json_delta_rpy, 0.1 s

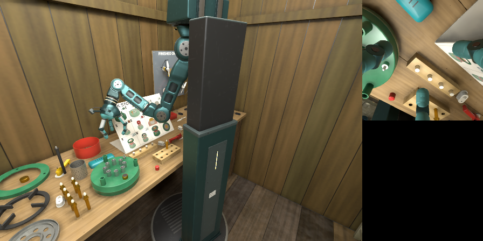R 246 341 944, 0 -1 -100, 46 -89 1, 78, tips 0 -48 153, 41 24 152, -41 24 153. Base. Camera -583 489 1352, 75 -53 -40, -57 -82 1

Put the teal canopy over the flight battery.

{"arm": {"position": {"x": 0.4, "y": 17.7, "z": -17.8}, "rotation": {"roll": 0.0, "pitch": 0.0, "yaw": 2.8}}}
